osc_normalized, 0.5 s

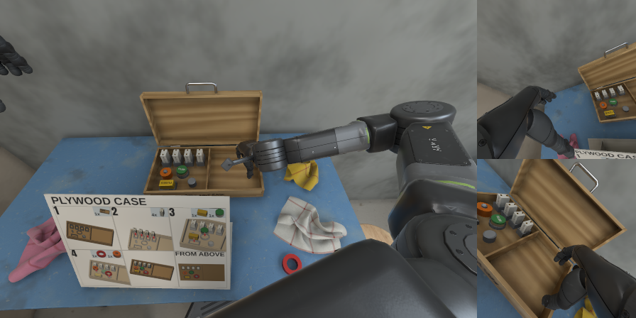R 432 -203 126, 9 -1 -100, 99 -7 9, 72, tips 15 3 124, 24 90 125, 7 90 125, -10 40 66, -21 39 60. L 456 195 495, 0 0 -100, -100 0 0, 96, tips 15 12 123, 21 -106 124, 4 -106 125, -13 -107 122, -28 -104 102. Base. Head -22 50. Camera 69 -29 648, 59 -24 -77, -37 -93 0

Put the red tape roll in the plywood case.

[-0.161, -0.365, -0.039, 0.005, 0.000, -0.130, -0.50, 0.000, 0.000, 0.000, 0.000, 0.000, 0.000, 0.000, 0.000, 0.000, 0.000, 0.000, 0.000, 0.000, 0.000, 0.000, -0.006, -0.007, 0.003, 0.000, 0.000, 0.000, -1.00, 0.000, 0.000, 0.000, 0.000, 0.000, 0.000, 0.000, 0.000, 0.000, 0.000, 0.000, 0.000, 0.000, 0.000, 0.000, 0.000, 0.000, 0.000, 0.000, 0.000]
